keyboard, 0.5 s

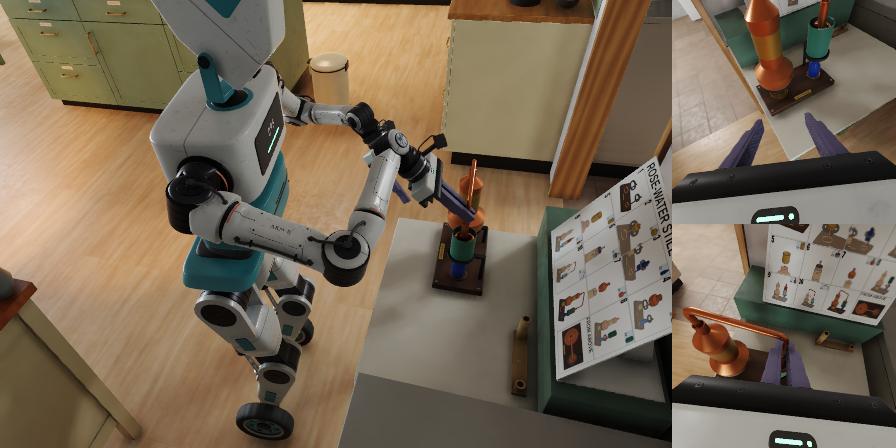R 250 807 829, 69 71 -15, -20 -1 -98, 9. L 150 915 1052, 54 72 -43, -62 0 -78, 76. Base. Camera 1050, -6 70 71, 100 8 0

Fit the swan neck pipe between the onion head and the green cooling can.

R> z23
